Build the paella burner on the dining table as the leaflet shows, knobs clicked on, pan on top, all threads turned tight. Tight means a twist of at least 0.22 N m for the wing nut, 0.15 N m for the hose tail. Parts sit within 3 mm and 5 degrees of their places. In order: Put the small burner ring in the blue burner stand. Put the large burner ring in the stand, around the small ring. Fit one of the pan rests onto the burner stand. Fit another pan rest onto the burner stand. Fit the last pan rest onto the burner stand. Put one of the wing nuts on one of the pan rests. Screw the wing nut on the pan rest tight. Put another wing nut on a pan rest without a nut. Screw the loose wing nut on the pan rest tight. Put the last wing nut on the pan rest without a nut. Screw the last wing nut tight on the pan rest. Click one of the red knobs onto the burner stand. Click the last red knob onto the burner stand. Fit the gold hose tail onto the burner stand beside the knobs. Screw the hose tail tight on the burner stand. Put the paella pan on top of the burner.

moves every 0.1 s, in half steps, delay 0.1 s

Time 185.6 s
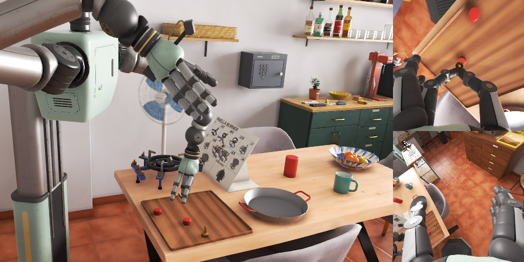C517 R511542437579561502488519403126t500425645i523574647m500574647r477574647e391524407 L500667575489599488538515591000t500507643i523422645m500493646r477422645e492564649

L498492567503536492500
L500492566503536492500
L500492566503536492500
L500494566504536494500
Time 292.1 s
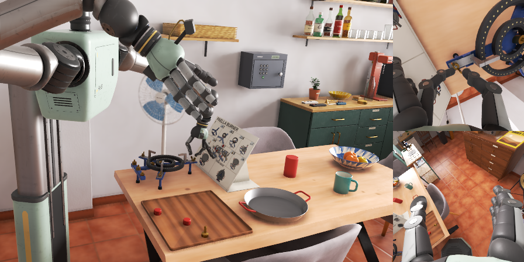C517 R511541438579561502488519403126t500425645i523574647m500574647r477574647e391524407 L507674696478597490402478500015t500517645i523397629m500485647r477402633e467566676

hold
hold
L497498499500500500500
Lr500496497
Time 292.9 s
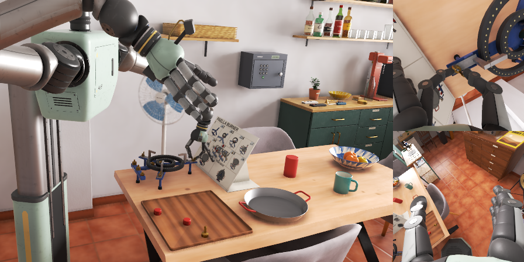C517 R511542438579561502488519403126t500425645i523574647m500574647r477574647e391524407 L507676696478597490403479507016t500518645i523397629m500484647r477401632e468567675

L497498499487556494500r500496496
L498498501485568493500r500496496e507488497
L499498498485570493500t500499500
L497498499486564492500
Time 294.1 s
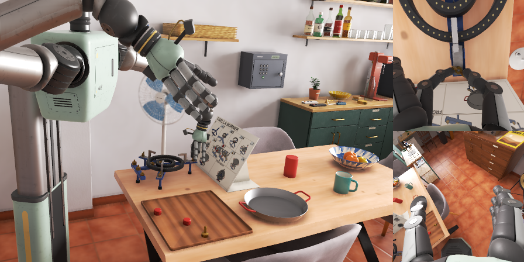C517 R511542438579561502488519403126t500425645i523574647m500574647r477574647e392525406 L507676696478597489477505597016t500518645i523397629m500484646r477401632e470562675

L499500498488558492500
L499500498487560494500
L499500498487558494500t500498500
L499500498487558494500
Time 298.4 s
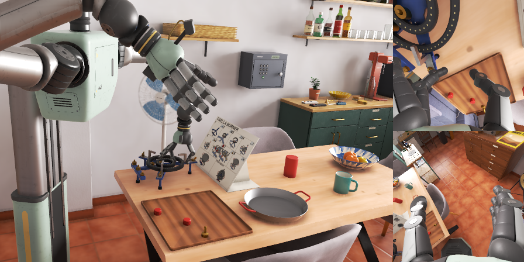C517 R511542438579561502488519403126t500425645i523574647m500574647r477574647e392525406 L491665646497600495597502477042t500531645i523397629m500471647r477401632e450547689

L476504432501536491500
L476506432501536491500
L475508430503538490500
L477508434503536492500
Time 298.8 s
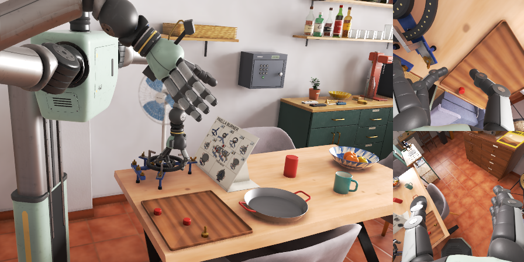C517 R511542438579561502488519403126t500425645i523574647m500574647r477574647e392525406 L486666629503600496585496448042t500531645i523397629m500471647r477401632e458550685

L477508434503536492500
L476510432503538492500e560518460
L477512434505536492500
L479514433505536492500
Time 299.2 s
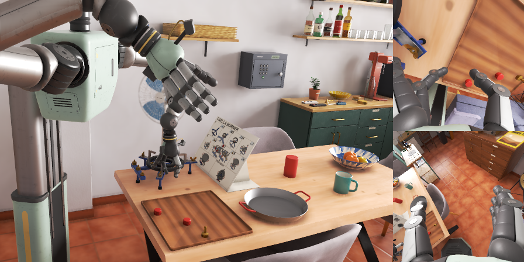C517 R511542438579561502488519403126t500425645i523574647m500574647r477574647e392525406 L481668615508600498567493426042t500531645i523397629m500471647r477401632e470554677

L476516432505536492500
L477518434505538492500
L478520436506536493500
L478524438508536493500
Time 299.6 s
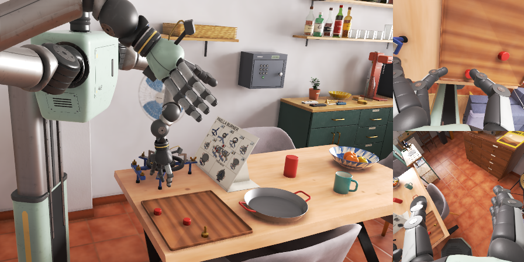C517 R511542437579561502488519403126t500425645i523574647m500574647r477574647e392525406 L477671602513599499546493411042t500531645i523397629m500471647r477401632e480560667

L479532439508536493500e550542412
L479538444508536493500
L484544459508534493500e510554443
L487548473509532495500e493556466
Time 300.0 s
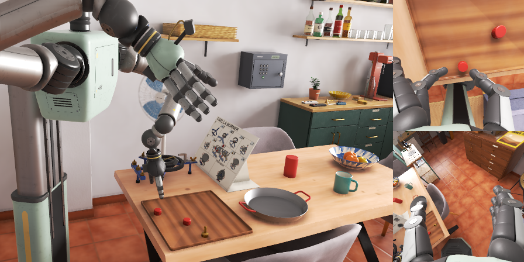C517 R511542437579561502488519403126t500425645i523574647m500574647r477574647e392524406 L472680587519598501516498401042t500531645i523397629m500471647r477401632e491573645

L491532488505520496500e494532483
L497512497
hold
hold
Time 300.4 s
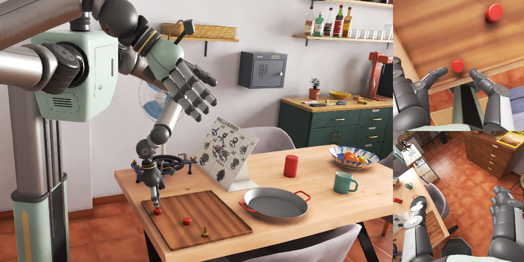C517 R511542437579561502488519403126t500425645i523574647m500574647r477574647e392524406 L471685584521598501504501400042t500531645i523397629m500471647r477401632e490578643

hold
hold
hold
L500500504
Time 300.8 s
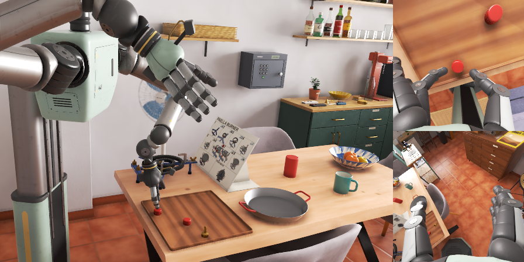C517 R511542437579561502488519403126t500425645i523574647m500574647r477574647e392524406 L471685584521598501504500400042t500531645i523397629m500471647r477401632e490578643

hold
hold
hold
L497516503
L498534505498498501500
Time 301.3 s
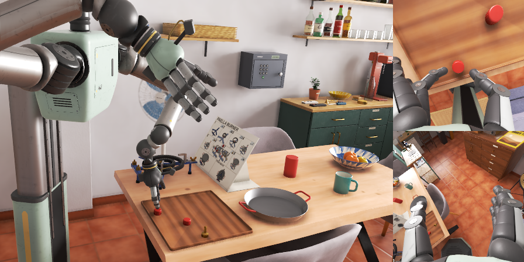C517 R511542437579561502488519403126t500425645i523574647m500574647r477574647e392524406 L472686584521598501504500400042t500531645i523397629m500471647r477401632e489578643

L497534503
L497528503e486518508
L496522501e483520511
L499518503t500499500m500502500r500496497e486516509
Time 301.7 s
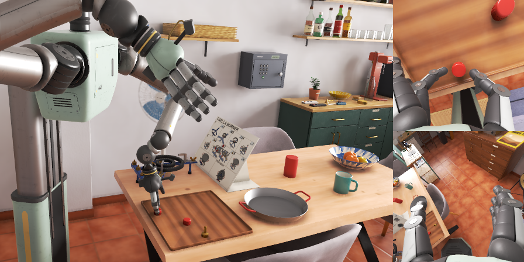C517 R511542437579561502488519403126t500425645i523574647m500574647r477574647e392525406 L471692585521598501505500400042t500531645i523397629m500471647r477401632e488581644

L499512503t500495500m500505500e493508505
Lt500492500m500509500e496504501
L498502501t500489500m500511500
Lt500489500m500511500
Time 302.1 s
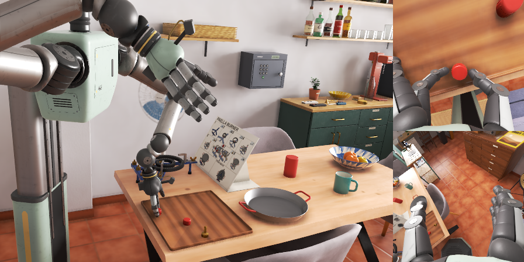C517 R511542437579561502488519403126t500425645i523574647m500574647r477574647e392525406 L471695585521598501505500400034t500528645i523397629m500475647r477398630e486583645

Lt500494500m500505500
L498500501t500488496i500503502m500522491r500502502
Lt500475487i500505505m500541475r500505504
Lt500469483i500506505m500547468r500506505
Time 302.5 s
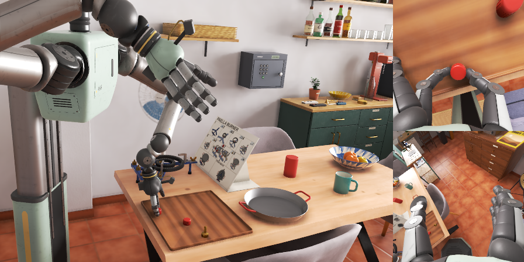C517 R511542437579561502488519403126t500425645i523574647m500574647r477574647e392525406 L471695585521598501505500400024t500522645i523398630m500480647r477398630e486583645

Lt500475487i500506505m500540476r500506505
Lt500481492i500508506m500532484r500506505
Lt500486495i500506505m500527488r500506505
Lr500507505
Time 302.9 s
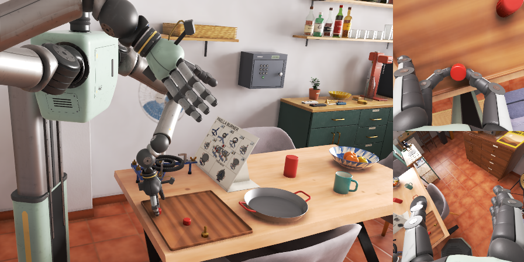C517 R511542437579561502488519403126t500425645i523574647m500574647r477574647e392525406 L471696585521598501505500400021t500520644i523409638m500481646r477405635e486583645

L499494503t500485494
L499468503504498500500i500501500
L497440508507494502500i500502501r500502501
L490426530505484502500t500482493i500503502m500529486
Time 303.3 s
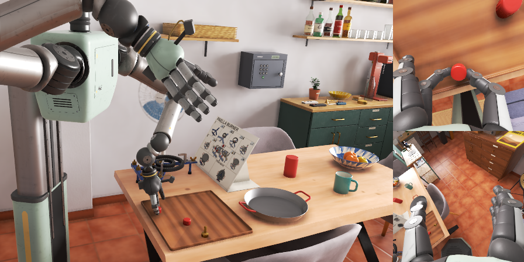C517 R511542437579561502488519403126t500425645i523574647m500574647r477574647e392525406 L471691585520598503506502400022t500521644i523413641m500481646r477411640e486582645

L483424558501472502500t500478491i500504502m500534482r500502501
L480438583501468502500t500475488m500539477r500503502
L479454598501468502500t500471485i500502501m500543472r500504502
L482468605501468502500t500468483i500503501m500547467r500503501
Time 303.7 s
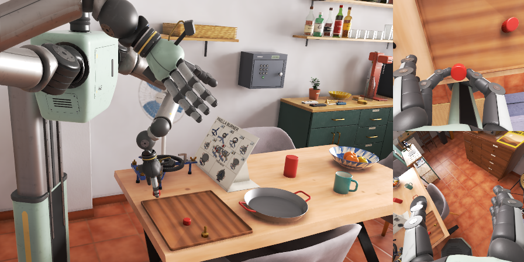C517 R511542437579561502488519403126t500425645i523574647m500574647r477574647e392525406 L468677596518598507523503403022t500521644i523417643m500482646r477413641e483577655

L487476606500470500500t500469484m500546468r500502501e420440603
L485480606500470500500t500475488i500505502m500540475r500505502e404436601
L484484604500470500500t500481492i500507503m500533483r500507503
L476488605501468502500t500486495m500526488r500505502
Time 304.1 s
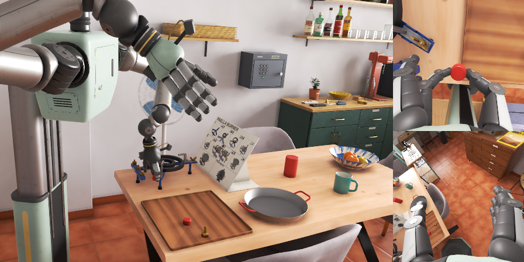C517 R511542438579561502488519403126t500425645i523574647m500574647r477574647e392525406 L465671619515598511545503411021t500520644i523420644m500481646r477418643e466564677

L469490604502468499500i500503501r500504502
L454492599502468499500i500499500r500502501
L441494591502470499500
L431498578501472497500t500484494i500498499r500499499
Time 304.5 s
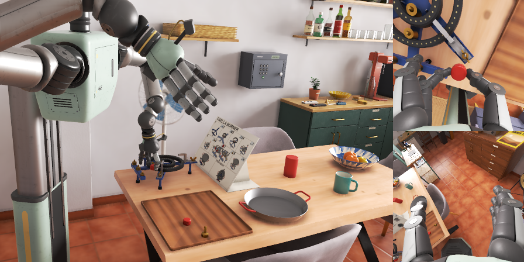C517 R511542438579561502488519403126t500425645i523574647m500574647r477574647e392525406 L458669641511598516565504424022t500521644i523425646m500481646r477424646e439552692

L425502567501472497500
L432506552502476499500
L444508538502482499500e471472498
L469504520e495482498
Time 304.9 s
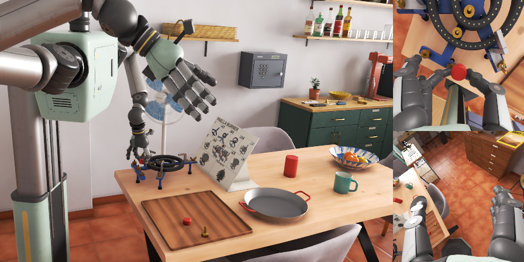C517 R511541438579561502488519403126t500425645i523574647m500574647r477574647e392525406 L443670656509598519579505439022t500521644i523423645m500481646r477423645e420542695

Le500492500
hold
hold
L497500499
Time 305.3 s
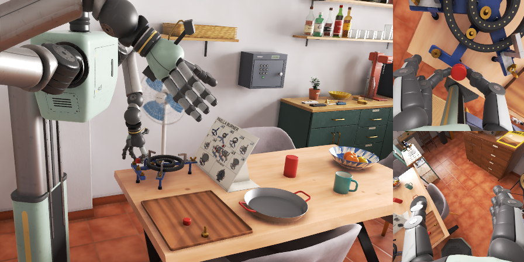C517 R511542438579561502488519403126t500425645i523574647m500574647r477574647e392525406 L440670659509598519582504442022t500521644i523423645m500481646r477423645e419539695

hold
L497502497
L496504495499500498500
L495506493497498499500
L496508495497500499500
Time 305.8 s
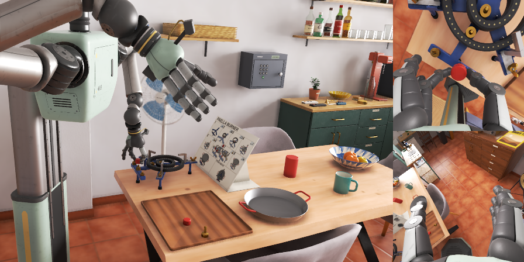C517 R511542438579561502488519403126t500425645i523574647m500574647r477574647e392525406 L439671658509598519582504442022t500521644i523423645m500481646r477423645e419540695

L499510498
L500510500
L500510500
L498510501
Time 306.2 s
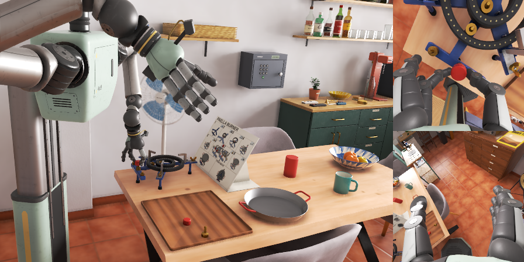C517 R511542438579561502488519403126t500425645i523574647m500574647r477574647e392525406 L439673657509598518582503442022t500521644i523423645m500481646r477423645e421542695

L498510501
L497510499
L497508499
L498508501
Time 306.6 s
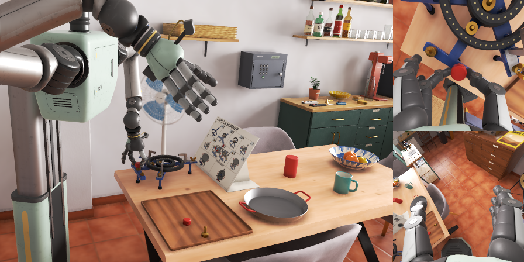C517 R511542438579561502488519403126t500425645i523574647m500574647r477574647e392525406 L439675657509598518582503442022t500521644i523423645m500481646r477423645e423543695

L498512501t500481492i500499500m500531484
L498516501t500477490m500536480
L498518501t500474488m500541476
L498520501t500470485m500544472
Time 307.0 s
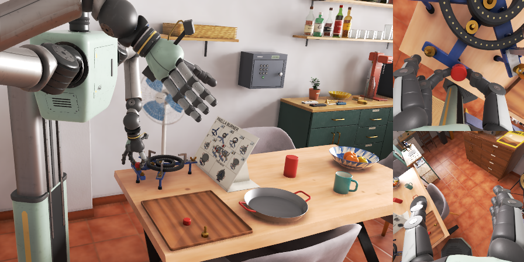C517 R511542437579561502488519403126t500425645i523574647m500574647r477574647e392525406 L439676657510598519582503442021t500521643i523422645m500482645r477423645e424544695

L499500503500500500500t500468482m500548466
Lt500466481m500550464
L498504501
hold
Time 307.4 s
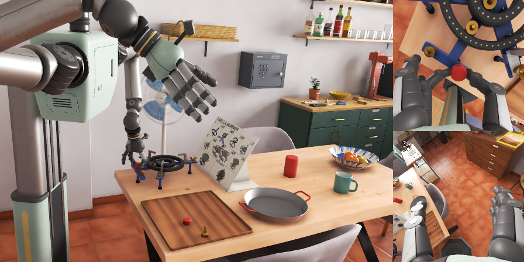C517 R511542437579561502488519403126t500425645i523574647m500574647r477574647e392525406 L439676657510598519582503442021t500520643i523422645m500482645r477423645e424544695

hold
hold
hold
L496500501498500501500
L496496501
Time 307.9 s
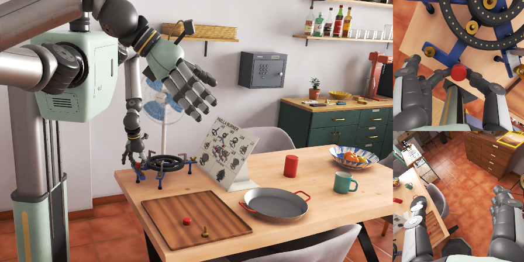C517 R511542437579561502488519403126t500425645i523574647m500574647r477574647e392525406 L439676657510598519582503442021t500520643i523422645m500482645r477423645e424544695

L496494501
L496492500
L496490500
L497498499
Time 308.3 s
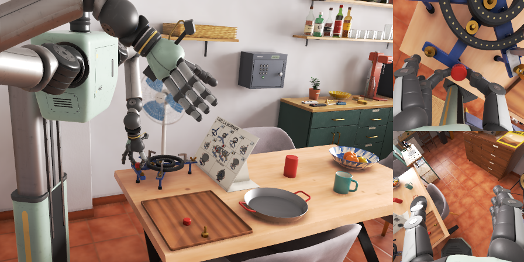C517 R511542438579561502488519403126t500425645i523574647m500574647r477574647e392525406 L439676657509598518582503442021t500521643i523422645m500482645r477423645e424544695

hold
hold
hold
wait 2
L496496501t500468483m500546469
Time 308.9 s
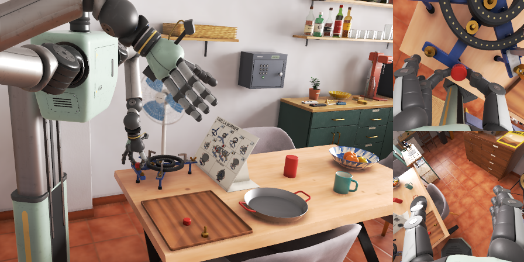C517 R511542438579561502488519403126t500425645i523574647m500574647r477574647e392525406 L439676657509598518582503442021t500521644i523422645m500482645r477423645e424544695

Lt500485494m500524490
Lt500500499m500501500
Lt500501500m500499500
hold
L500494500
L505472502t500499500m500499500
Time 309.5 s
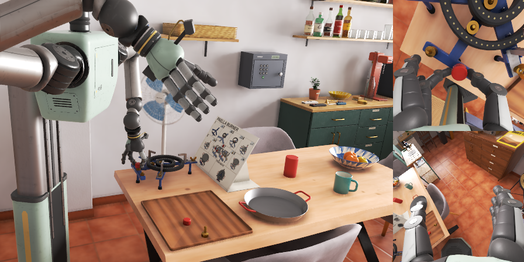C517 R511542438579561502488519403126t500425645i523574647m500574647r477574647e392525406 L439676657509598518582503442026t500524644i523422645m500480646r477423645e423544695

L515452501500504500500t500503500i500498499m500495500r500498499
L546456487498514501500t500507500i500487493m500492500r500488494
L574472470498524501500i500486492r500486492
L585482453499530503500i500486492r500483490
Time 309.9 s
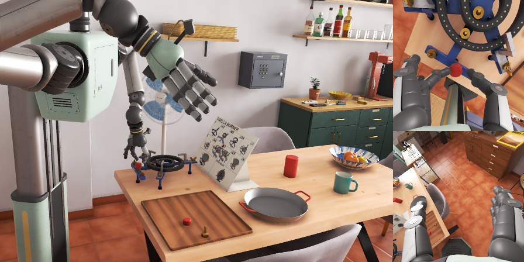C517 R511542438579561502488519403126t500425645i523574647m500574647r477574647e392525406 L444669656510598517579503439033t500526644i523418644m500476646r477419643e419539695

L580490441497532503500t500502501i500488491r500486490
L574494431497532503500i500490492r500490493
L564496426499532503500i500493494r500494495
L559496420498534501500
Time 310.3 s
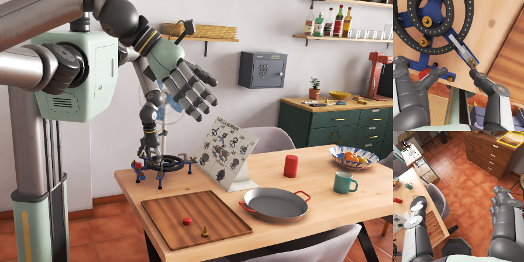C517 R511542438579561502488519403126t500425645i523574647m500574647r477574647e392525406 L464666642511599512560503420042t500531645i523401632m500471646r477400631e438551692

L556498417498534501500i500498498r500499499
L551502416498532501500m500500501r500498498e599540456
L551504414497532499500i500499499
L548504413499534498500
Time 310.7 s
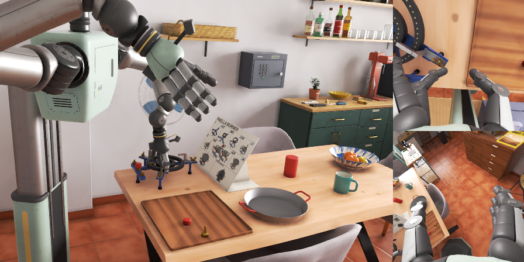C517 R511542438579561502488519403126t500425645i523574647m500574647r477574647e392525406 L476666623514599507538502407043t500531645i523398630m500470647r477399631e459561683

L543506411499534498500
L542508413497532499500r500497497
L541512412497532499500
L539514412499532498500
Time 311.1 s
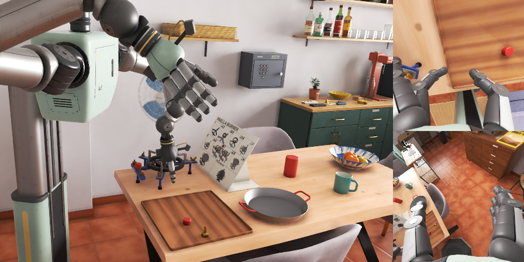C517 R511542437579561502488519403126t500425645i523574647m500574647r477574647e392525406 L485668606515599503516500401042t500531645i523398629m500471647r477399631e471567673

L539516412499532496500
L539520412499532496500
L537526413499532496500e545520427
L535536418499532496500
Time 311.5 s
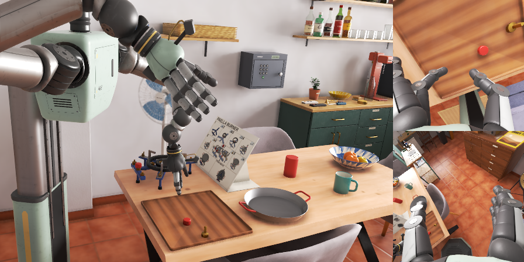C517 R511542437579561502488519403126t500425645i523574647m500574647r477574647e392525406 L494672587517598498492500400042t500531645i523398629m500471647r477399631e484573657

L532542426499532496500
L521546449499526496500
L513546472499520496500
L505528492499512496500
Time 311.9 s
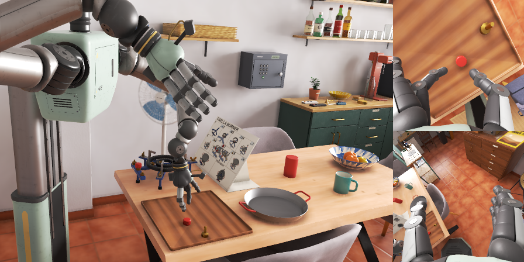C517 R511542437579561502488519403126t500425645i523574647m500574647r477574647e392525406 L501681570518598494469500405042t500531645i523398629m500471647r477399631e490578643

L500508500499504498500
hold
hold
L498518501
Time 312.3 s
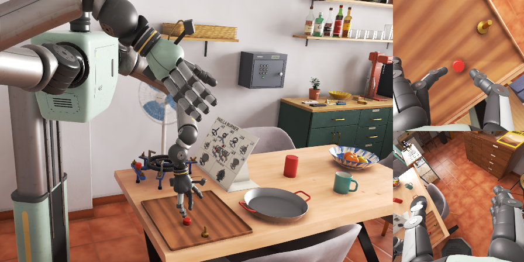C517 R511542437579561502488519403126t500425645i523574647m500574647r477574647e392525406 L502685569519598493464500407042t500531645i523398629m500471647r477399631e489579642

L498536501
L497538503
L501530502
L499524503
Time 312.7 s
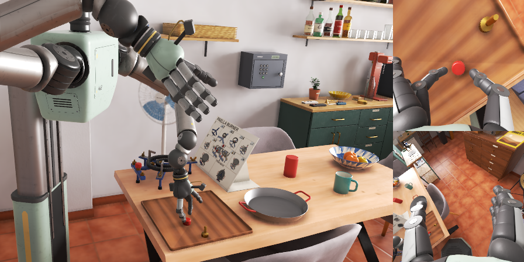C517 R511542437579561502488519403126t500425645i523574647m500574647r477574647e392525406 L502691569519598493464500407042t500531645i523398629m500471647r477399631e488582641

L499518503t500498500m500502500r500498498
L499510503t500494500m500506500
L498504501t500491500m500509500
L498502501t500489500m500511500
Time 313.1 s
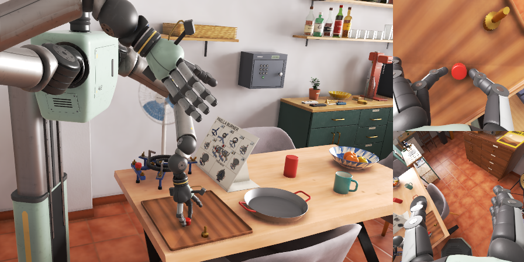C517 R511542437579561502488519403126t500425645i523574647m500574647r477574647e392525406 L502695569519598493464500407036t500528645i523398629m500474647r477400632e488584640

Lt500494500m500505500
Lt500489496i500502502m500518493r500499499
Lt500475488i500504504m500538479r500501501
Lt500463478i500506505m500552461r500504503
